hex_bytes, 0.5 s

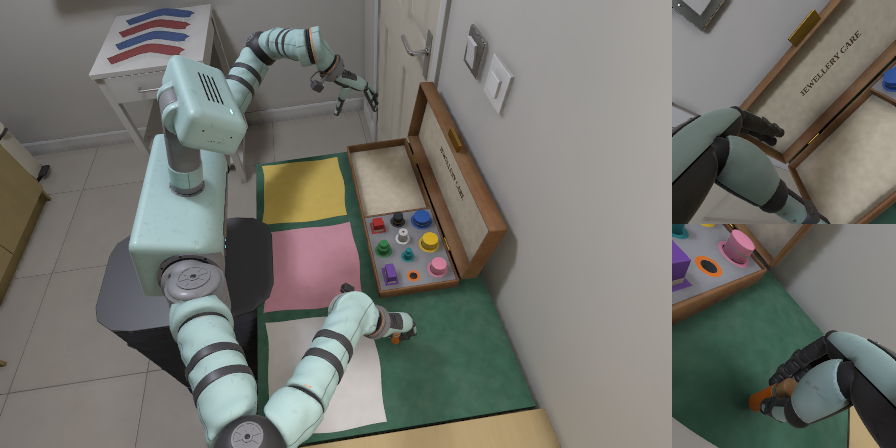R 79 834 314, 0 100 0, 99 0 13, 11, tips 13 26 105, 18 50 105, 3 49 105. L 10 621 838, 0 100 0, -99 0 -13, 81, tips 13 10 103, 18 -89 104, 3 -90 105. Base. Camera 883, -5 80 60, 100 7 0

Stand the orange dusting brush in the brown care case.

9F798C611802804978FFF800800800800800800800800800800800800800800800000800800800800800800800800800800800800
